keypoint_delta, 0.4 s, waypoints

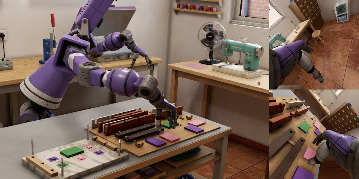R 163 600 1562, 12 98 -13, 74 0 68, 63, tips 15 8 125, 24 86 125, 6 86 125, -10 40 66. L 62 533 2453, 0 100 0, -100 0 -5, 96, tips 15 12 123, 21 -106 124, 4 -106 125, -13 -107 122. Base. Camera 654, 1 27 96, 100 -4 0

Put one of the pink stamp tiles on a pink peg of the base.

R504532495496501496503501502t500500500i500499500m500500500r500500500 L500500500 B500500500
